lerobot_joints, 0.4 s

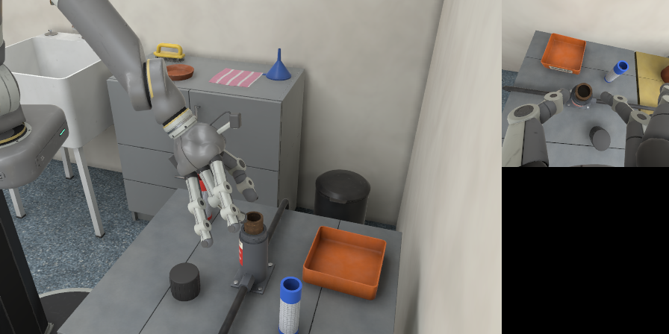R joints 34 17 15 126 59 -6 23, 618 -210 186, 60 -23 -77, -24 -97 10, 56, tips 0 -41 176, 30 125 157, 0 38 178, -30 125 157. Torso joints 762. Camera 632 -916 696, 0 85 -52, 100 0 0
{"j1.pos": 33.8, "j2.pos": 17.2, "j3.pos": 14.8, "j4.pos": 126.0, "j5.pos": 59.2, "j6.pos": -5.7, "j7.pos": 22.7, "grip.pos": 37, "thumb_x.pos": 0.0, "thumb_y.pos": -41.1, "thumb_z.pos": 175.8, "index_x.pos": 30.3, "index_y.pos": 124.9, "index_z.pos": 156.6, "middle_x.pos": 0.0, "middle_y.pos": 38.2, "middle_z.pos": 177.8, "ring_x.pos": -30.3, "ring_y.pos": 124.8, "ring_z.pos": 156.7, "t1.pos": 762.2}

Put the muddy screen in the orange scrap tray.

{"j1.pos": 42.2, "j2.pos": 19.2, "j3.pos": 24.3, "j4.pos": 126.3, "j5.pos": 55.6, "j6.pos": -10.2, "j7.pos": 32.1, "grip.pos": 37, "thumb_x.pos": 0.0, "thumb_y.pos": -40.4, "thumb_z.pos": 175.7, "index_x.pos": 30.3, "index_y.pos": 124.8, "index_z.pos": 156.3, "middle_x.pos": 0.0, "middle_y.pos": 38.5, "middle_z.pos": 177.8, "ring_x.pos": -30.3, "ring_y.pos": 124.6, "ring_z.pos": 156.4, "t1.pos": 762.2}
